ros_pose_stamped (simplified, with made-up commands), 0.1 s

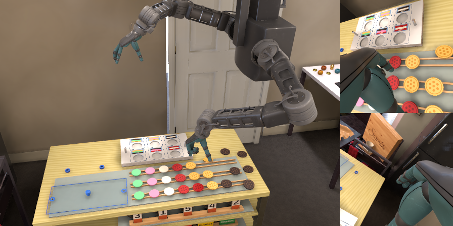R 637 -9 488, 0 0 -100, 100 0 0, 96, tips 15 -12 123, 21 106 124, 4 106 125, -13 107 122. L 368 354 154, -16 27 -95, -56 77 32, 72, tips 15 12 123, 15 -105 124, 6 -43 75, -10 -40 66. Base. Camera 674 1425 1095, -13 -83 -54, -99 16 -1
right_pose: {position: {x: 0.6367, y: -0.0092, z: 0.4880}, orientation: {x: -0.707, y: -0.707, z: 0.000, w: 0.000}}
right_gripper: {position: 0.0960}
right_thumb: {thumb_x: 0.0149, thumb_y: -0.0120, thumb_z: 0.1231}
right_index: {index_x: 0.0211, index_y: 0.1056, index_z: 0.1242}
right_middle: {middle_x: 0.0039, middle_y: 0.1063, middle_z: 0.1253}
right_ring: {ring_x: -0.0126, ring_y: 0.1067, ring_z: 0.1216}
left_pose: {position: {x: 0.3678, y: 0.3538, z: 0.1542}, orientation: {x: 0.302, y: -0.940, z: -0.157, w: 0.036}}
left_gripper: {position: 0.0716}
left_thumb: {thumb_x: 0.0151, thumb_y: 0.0123, thumb_z: 0.1230}
left_index: {index_x: 0.0150, index_y: -0.1054, index_z: 0.1237}
left_middle: {middle_x: 0.0061, middle_y: -0.0432, middle_z: 0.0746}
left_ring: {ring_x: -0.0101, ring_y: -0.0401, ring_z: 0.0662}
base: {forward: 0.0000, left: 0.0000, turn_left: 0.000}

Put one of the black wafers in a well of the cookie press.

left_pose: {position: {x: 0.3180, y: 0.3482, z: 0.1182}, orientation: {x: 0.179, y: -0.971, z: -0.152, w: 0.045}}
left_gripper: {position: 0.0717}
left_thumb: {thumb_x: 0.0151, thumb_y: 0.0120, thumb_z: 0.1231}
left_index: {index_x: 0.0149, index_y: -0.1057, index_z: 0.1242}
left_middle: {middle_x: 0.0061, middle_y: -0.0432, middle_z: 0.0745}
left_ring: {ring_x: -0.0101, ring_y: -0.0400, ring_z: 0.0667}
base: {forward: -0.0003, left: 0.0000, turn_left: 0.000}
